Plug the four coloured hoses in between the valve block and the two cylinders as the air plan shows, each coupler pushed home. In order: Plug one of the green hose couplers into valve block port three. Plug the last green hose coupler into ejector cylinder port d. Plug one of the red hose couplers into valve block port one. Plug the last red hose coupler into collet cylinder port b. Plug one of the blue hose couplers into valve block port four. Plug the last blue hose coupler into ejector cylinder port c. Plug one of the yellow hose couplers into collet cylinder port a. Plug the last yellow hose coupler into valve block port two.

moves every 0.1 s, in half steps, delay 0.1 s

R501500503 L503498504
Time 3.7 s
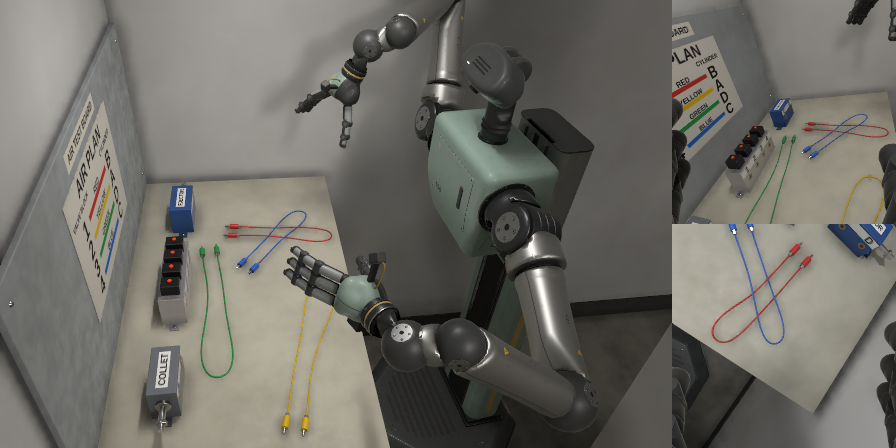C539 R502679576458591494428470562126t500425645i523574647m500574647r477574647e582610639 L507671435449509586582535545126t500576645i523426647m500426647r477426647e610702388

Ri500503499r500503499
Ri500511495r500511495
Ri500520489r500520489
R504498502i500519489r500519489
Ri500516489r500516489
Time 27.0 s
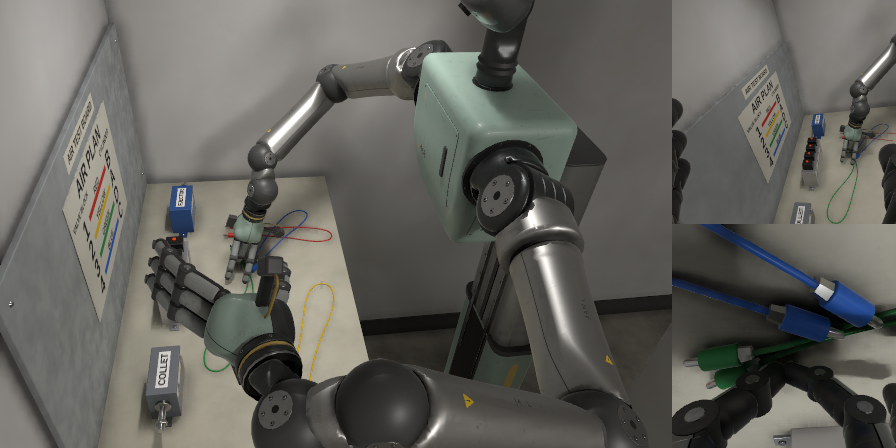C539 R448760532468594495515500401000t500493644i523582644m500505646r477577645e509657593 L474612368458509590586535537126t500576645i523426647m500426647r477426647e576631329

R499492502i500497501
R487482500
R487466500
R493452501i500498501
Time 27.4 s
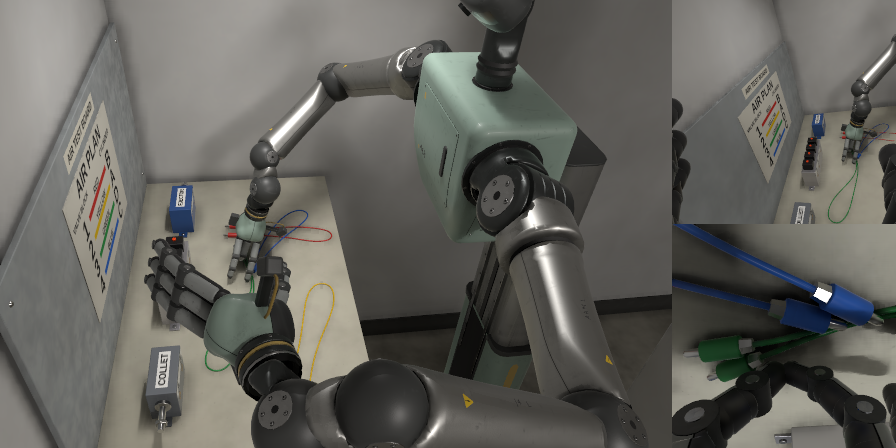C539 R447757532468595495515500401000t500493644i523579645m500505646r477577645e509656593 L474612368458509590586535537126t500576645i523426647m500426647r477426647e576631329

R505446503
R512450502e496474512
R508468502
hold
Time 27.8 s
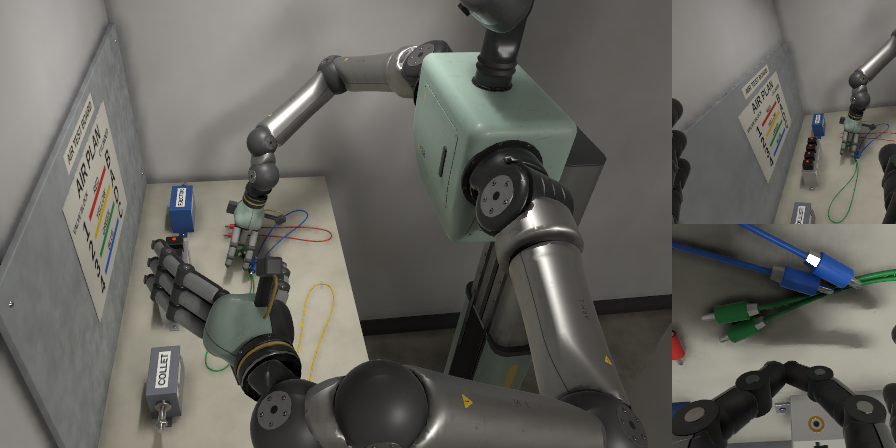C539 R448746532467594495515500401000t500493644i523577645m500505646r477577645e508651596 L474612368458509590586535537126t500576645i523426647m500426647r477426647e576632329

hold
hold
hold
R504500502500502500500
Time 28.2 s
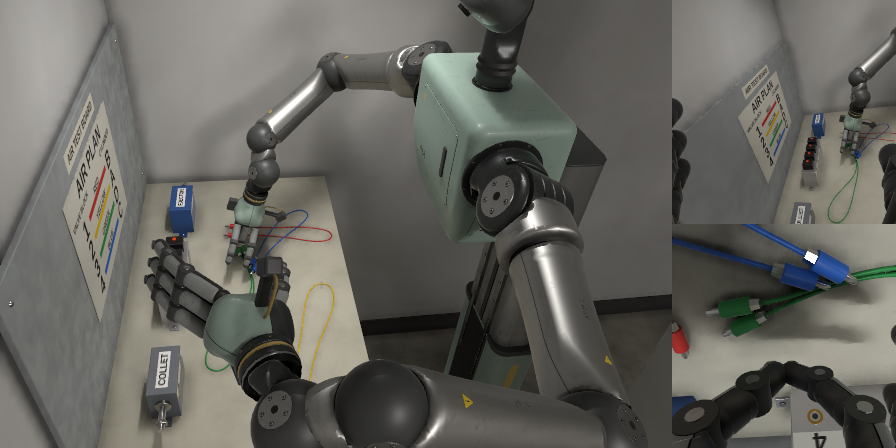C539 R448746532468595495515500401000t500493644i523577645m500505646r477577645e508651596 L473612368458509590586535537126t500576645i523426647m500426647r477426647e576632329

R503500504499516502500t500511494i500504498m500482490r500504499
R502502505499530502500t500500498i500514493m500496496r500512494
R503508508498546499500t500489500i500518490m500510500r500514492
R502510513500556500500t500486501i500515490m500515501r500513492
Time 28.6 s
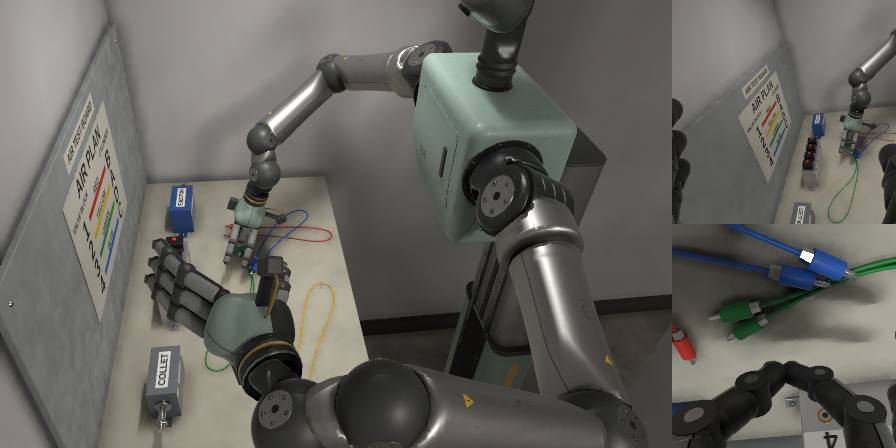C539 R448747533467594500498500400000t500492644i523586641m500506645r477585642e507653594 L474612368458509590586535537126t500576645i523426647m500426647r477426647e576632329

R502512514500558500500i500509493r500513491
R500512513500560500500r500512491
R502514513499562502500i500505496
R502514513499560502500m500501500e474518459
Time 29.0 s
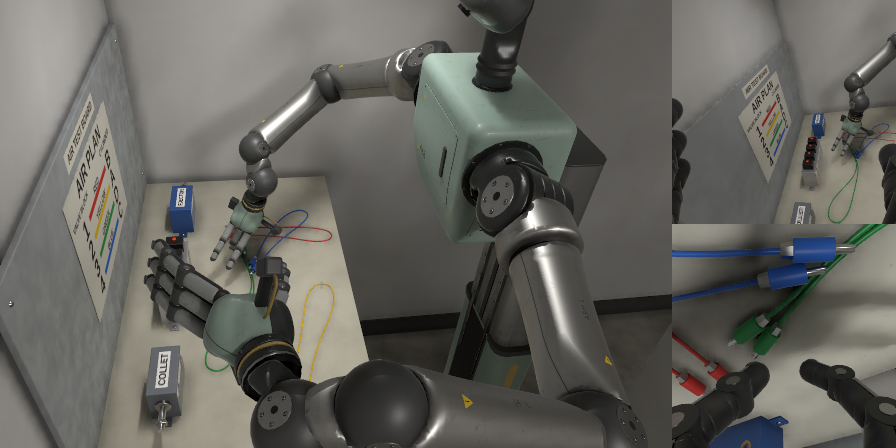C539 R448750536471595514454499411023t500480645i523595636m500520647r477601631e503659587 L473612368458509590586535537126t500576645i523426647m500426647r477426647e576632329

R500512509500560500500r500501499e461502453
R499510506500558500500i500504497e453488451
R499508502500548500500i500504496e459484458
R501506503500534500500e472490467
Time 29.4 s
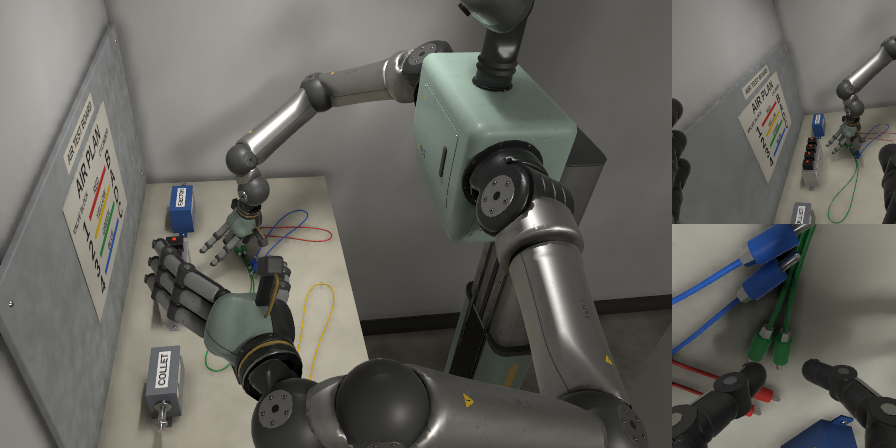C539 R448753538479594526421499439024t500479645i523599632m500520647r477601630e495657578 L473613368458509590586535537126t500576645i523426647m500426647r477426647e576632329

R502502501500518500500r500502498
R504500502500506500500
R503498504i500501499
hold
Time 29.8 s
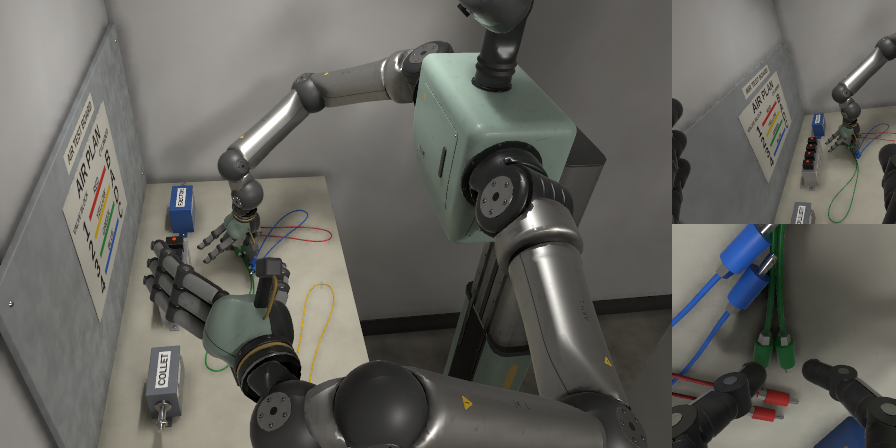C539 R448753537483594528414500449024t500479645i523602629m500520647r477601631e493657576 L474612368458509590586535537126t500576645i523426647m500426647r477426647e576632329

hold
hold
R502502501t500497500m500502500
R500506500500498500500t500494500m500506500e496496495
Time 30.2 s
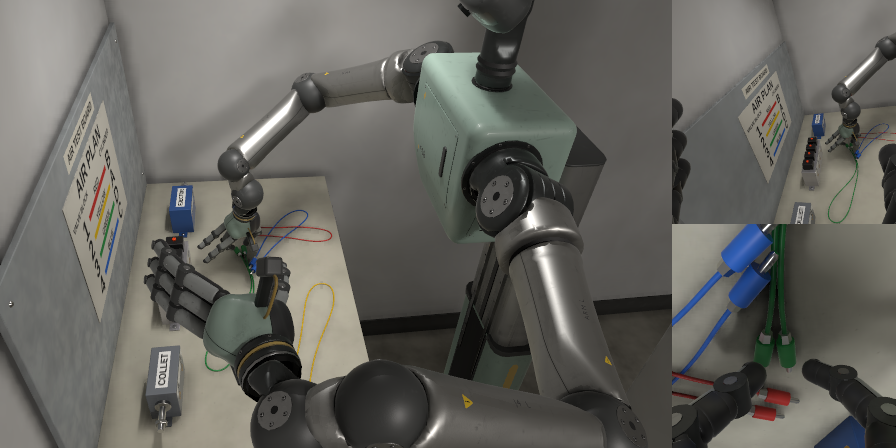C539 R448754538483594528414500449025t500478645i523602629m500520647r477601631e493657576 L473612368458509590586535537126t500576645i523426647m500426647r477426647e576632329

R499508502500496500500t500491500m500509500e494494495
R498510504500496500500e495496497
R501510503500496500500e497500496
R501510503e497500496
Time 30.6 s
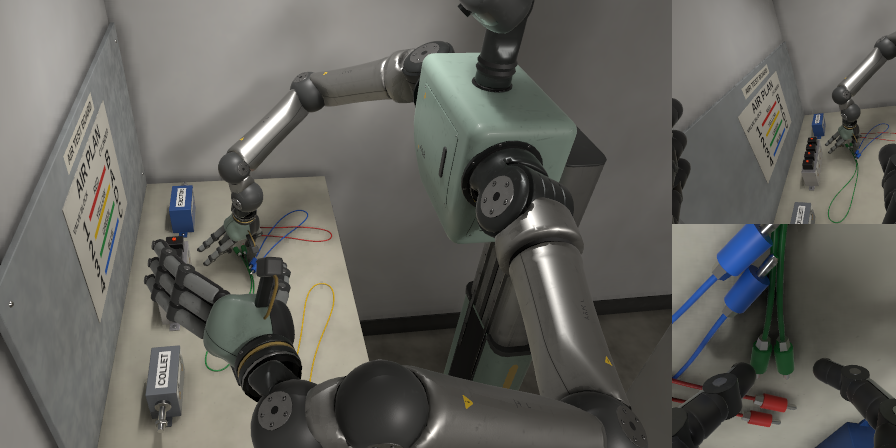C539 R447756537482594528416500446041t500470645i523602629m500529647r477601631e493656575 L474612368458509590586535537126t500576645i523426647m500426647r477426647e576632329

R501510503500498500500e497500496
R501510503e497500496
R501510503500498500500
R501510503
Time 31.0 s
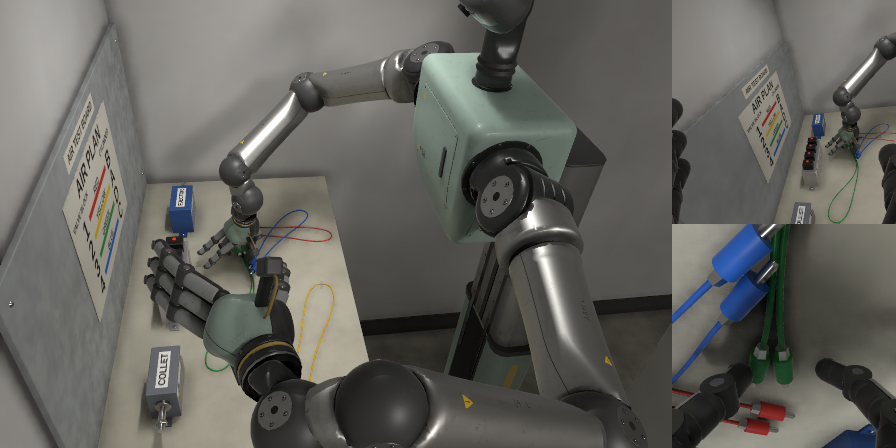C539 R447758538482594528416500445042t500469645i523602629m500529647r477601631e492656575 L474612368458509590586535537126t500576645i523426647m500426647r477426647e576632329

R502510501
R502510501
R504510502
R504508502
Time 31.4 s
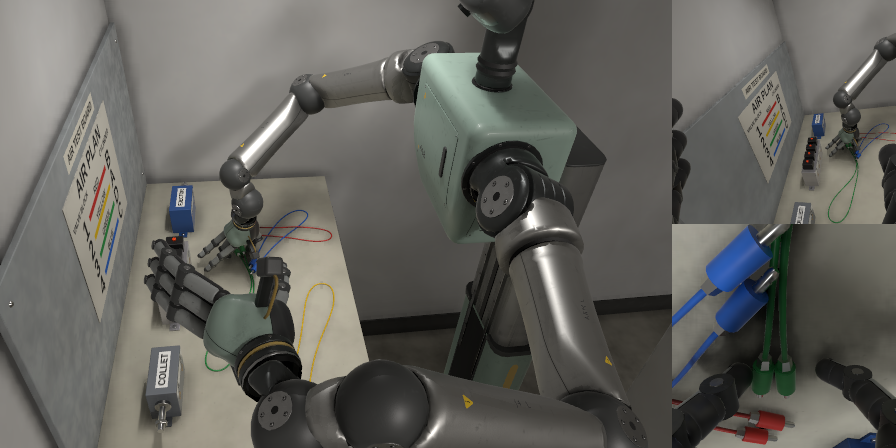C539 R447760538482594528417500445043t500469645i523602629m500529647r477601631e492657574 L474612368458509590586535537126t500576645i523426647m500426647r477426647e576632329

R502498501
hold
R501500503
hold
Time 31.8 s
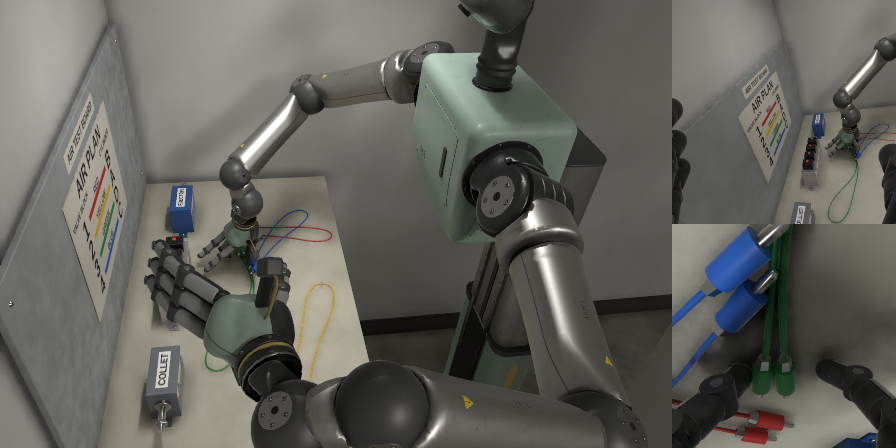C539 R447760537482594528417500445043t500469645i523602629m500529647r477601631e492657574 L473613368458509590586535537126t500576645i523426647m500426647r477426647e576632329

hold
hold
Rt500504500m500496500r500502498
Rt500506500m500494500
hold
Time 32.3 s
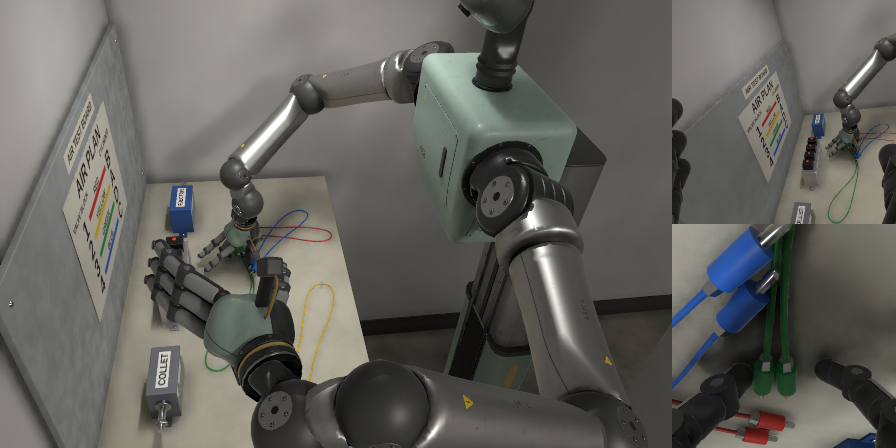C539 R447760538482594528417500445038t500471645i523602629m500527647r477601631e492657574 L474612368458509590586535537126t500576645i523426647m500426647r477426647e576632329

Rt500506500m500494500
Rt500506500m500494500r500502498
Rt500506500m500494500
Rt500506500m500494500
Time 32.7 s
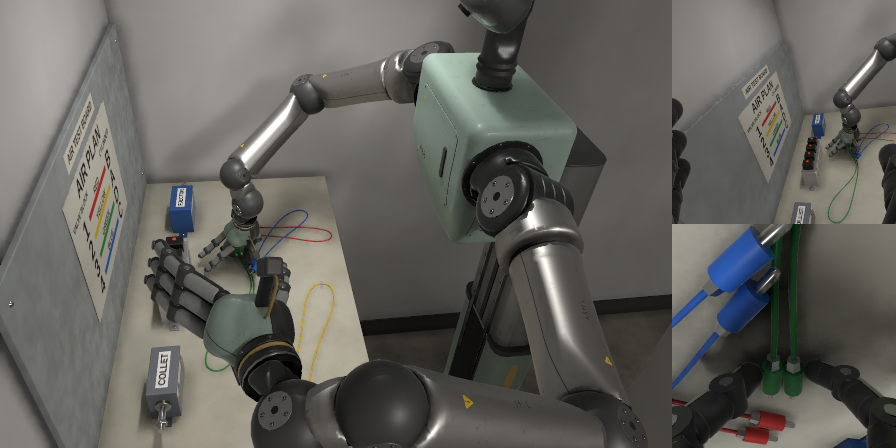C539 R447760538482594528417500445027t500477645i523602629m500521647r477600632e492657574 L474612368458509590586535537126t500576645i523426647m500426647r477426647e576632329

Rt500504499i500499501m500494498r500502498
Rt500509496i500497503m500486494r500499500
Rt500515494i500494505m500478490r500497503
Rt500515494i500494505m500478491r500495504
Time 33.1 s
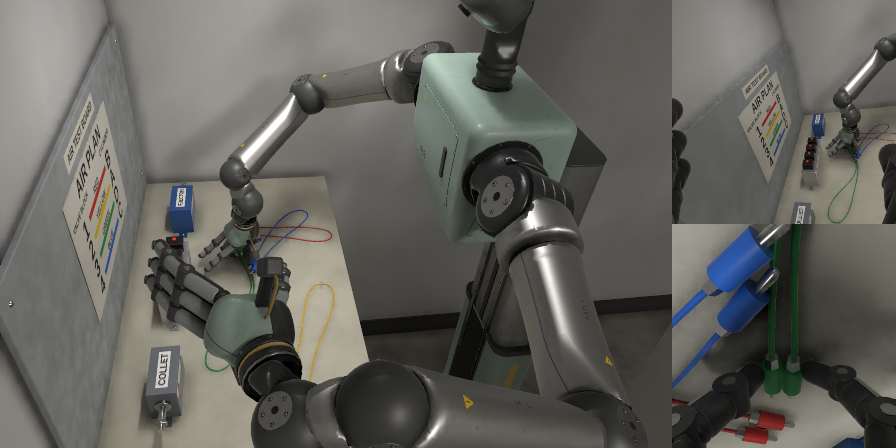C539 R447760537482594528417500445022t500479645i523600631m500519646r477597634e492657574 L474612368458509590586535537126t500576645i523426647m500426647r477426647e576632329

Rt500515495i500494505m500478491r500495504
Ri500494505m500481492r500495504
Rt500509497i500493505m500488496
Rt500504499i500494504m500494499r500499500
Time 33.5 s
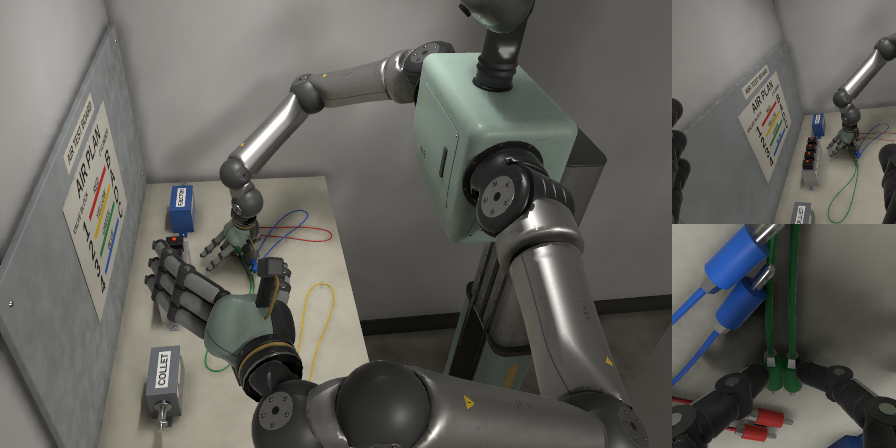C539 R447759537482594528417500445018t500481644i523592638m500516645r477591638e492657574 L474612368458509590586535537126t500576645i523426647m500426647r477426647e576632329

Rt500503499i500499501m500496499r500503498
Ri500500499m500495499
R503504504i500502498r500502499
R503494504i500503498r500503498
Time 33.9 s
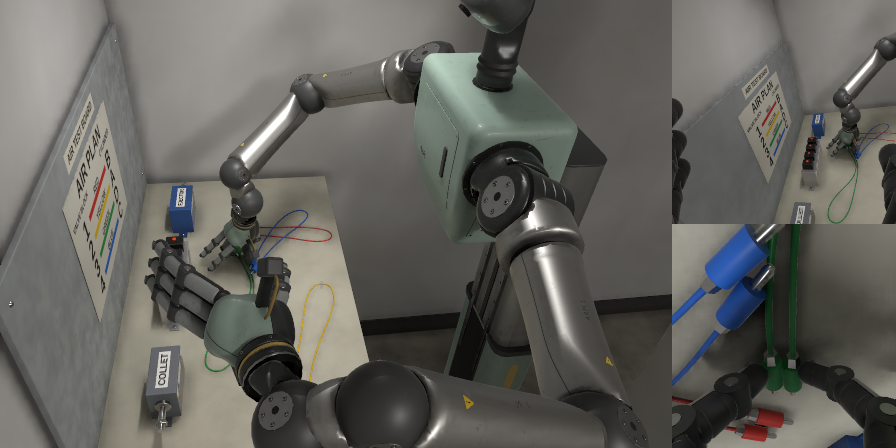C539 R447759537482594528417500445020t500480644i523590639m500517646r477594636e492657574 L474612368458509590586535537126t500576645i523426647m500426647r477426647e576632329

R504482502500498500500i500502498
R502464496499484502500t500504499i500501499
R502452488498468504500t500504500m500495499
R500458473496454503500t500504499i500500501m500495498
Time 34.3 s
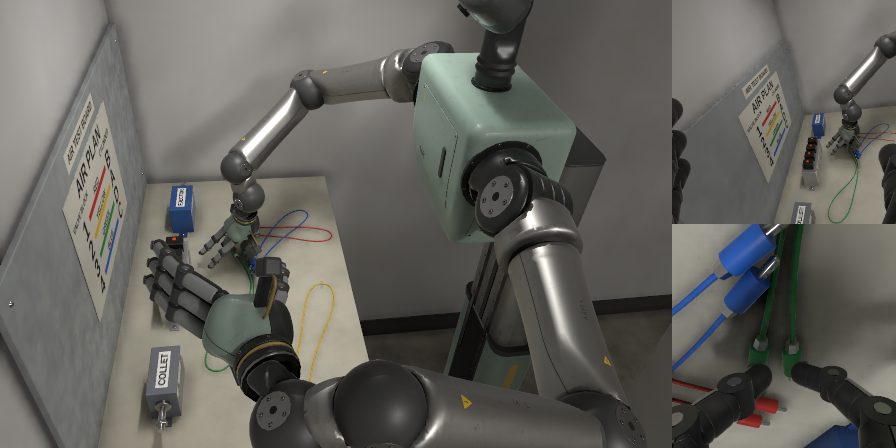C539 R447753536477594525424499435010t500484643i523592637m500511644r477595636e493653578 L473612368458509590586535537126t500576645i523426647m500426647r477426647e576632329

R499472459496444503500t500499501i500510492m500502502r500507493
R496484451496440503500t500501502m500501503
R494490447496438503500t500501502
R491496448495438502500t500503501m500497501e502486510
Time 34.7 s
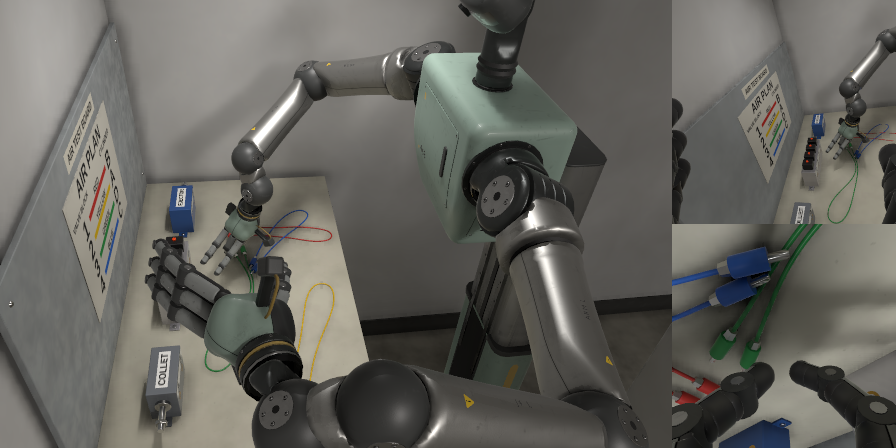C539 R446749525468594510459496409009t500485645i523598633m500511647r477598634e495651582 L474612368458509590586535537126t500576645i523426647m500426647r477426647e576632329

R488502449493438501500t500505500m500495500
R485508451493438501500t500505500m500495500
R477512457495440502500t500505500m500495500
R470514471496450500500t500505500
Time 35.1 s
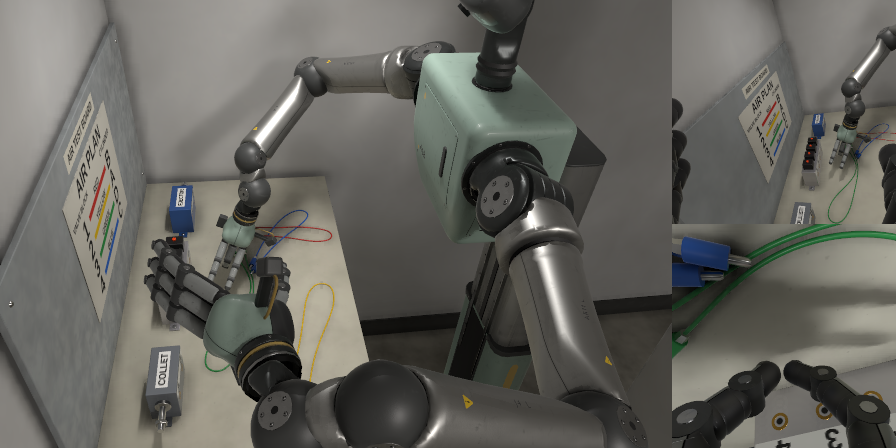C539 R442750513467594490505491400000t500490645i523598633m500506647r477598633e494649582 L474612368458509590586535537126t500576645i523426647m500426647r477426647e576632329

R469516486496464500500t500502499m500496498
R473512495497480501500t500508496i500502498m500487493r500503498
R484506501t500513494i500499501m500479489r500499500
R493500501t500515493i500496503m500477488r500496503
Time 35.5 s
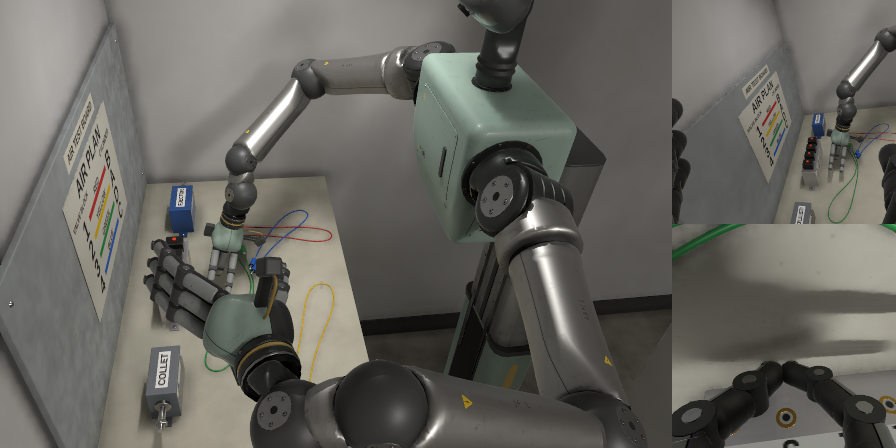C539 R436753511470594483522490403000t500492645i523597634m500504646r477598633e493650580 L473612368458509590586535537126t500576645i523426647m500426647r477426647e576632329

Ri500495504m500478488r500494505
Ri500495504r500493505
Ri500495503r500493505
Ri500497502r500495504
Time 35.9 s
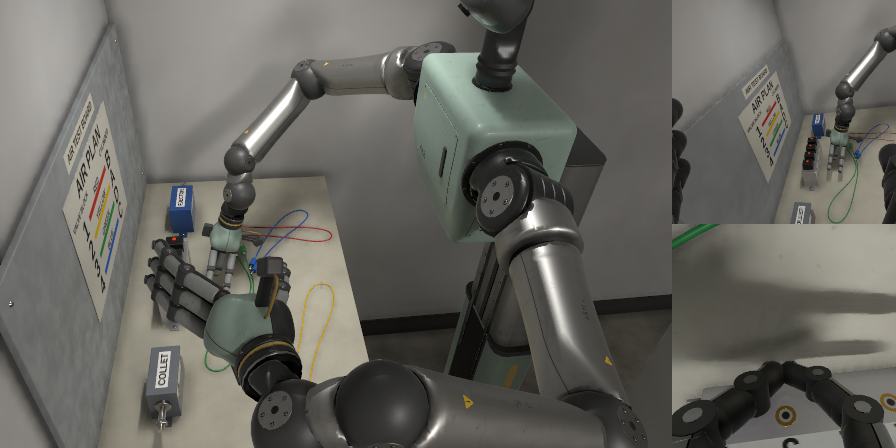C539 R435753511470594483522490403000t500492644i523591639m500504646r477590639e493650580 L474612368458509590586535537126t500576645i523426647m500426647r477426647e576632329

Ri500497502r500494503
R510492503t500512494i500499500m500481489r500497502
R522482505502500501500t500502497i500505496m500495495r500508494
R537460506504500500500t500490500i500510493m500510500e502476517
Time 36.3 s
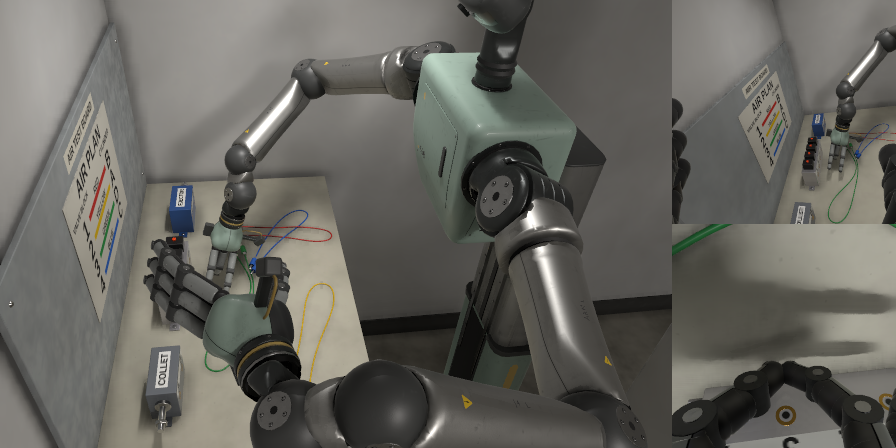C539 R439750511469594484521491403000t500491644i523591638m500505645r477588641e494649582 L473612368458509590586535537126t500576645i523426647m500426647r477426647e576632329

R548438507506500501500t500487501i500512491m500516501r500517487
R552422509506500501500i500509492
R555416511506500501500
R552422509506500501500m500503500
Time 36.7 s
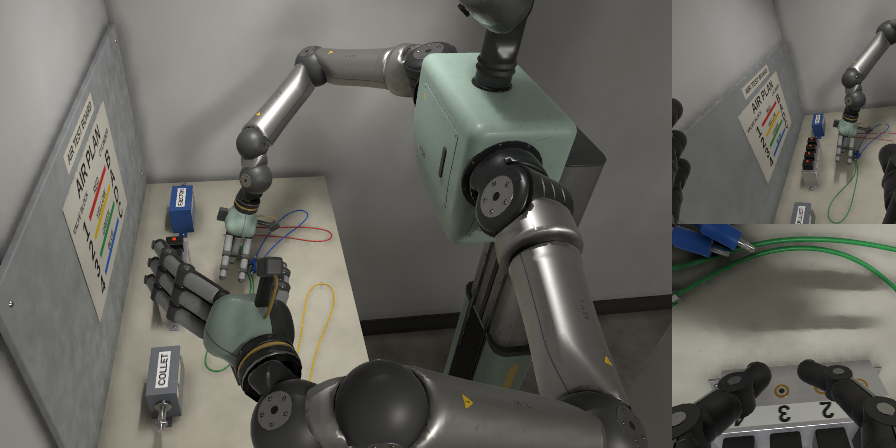C539 R450734513468594488522495403022t500480645i523598633m500519647r477601630e496641588 L474612368458509590586535537126t500576645i523426647m500426647r477426647e576632329

R546432506506500501500t500498500
R539446507506500501500
R531468505504500500500i500504496
R519484503504502500500
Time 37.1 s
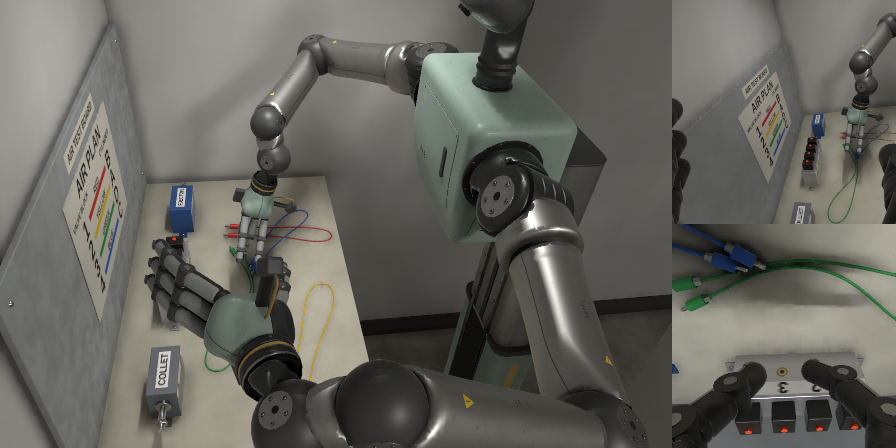C539 R457724514467594492522499402024t500479645i523598633m500520647r477602630e496637590 L474612368458509590586535537126t500576645i523426647m500426647r477426647e576632329

R509494505
hold
Ri500504496
hold
R502502505500506500500
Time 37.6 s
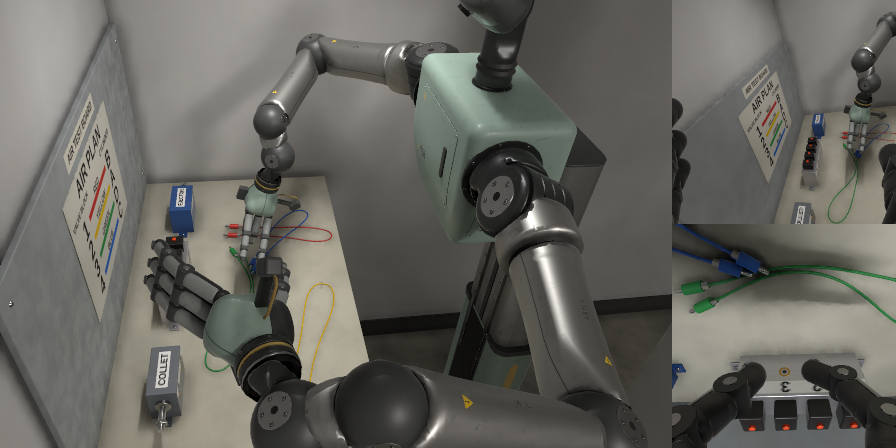C539 R458724514468594493521500402024t500479645i523598633m500520647r477602630e496637589 L473612368458509590586535537126t500576645i523426647m500426647r477426647e576632329

R500506513498520499500e496500495
R496516525498534499500i500504496e495504493
R492526537500546500500e491508486
R490536540500552500500
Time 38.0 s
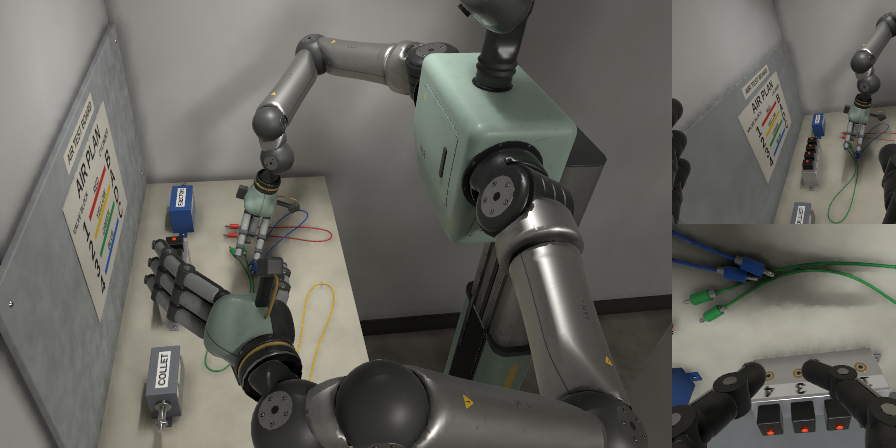C539 R457726518467595499502500400024t500479645i523598634m500520647r477602630e495638588 L474612368458509590586535537126t500576645i523426647m500426647r477426647e576632329

R490540542500556500500
R492540541500554500500i500504496e484504478
R491540543499556502500e484500478
R490540542499554502500
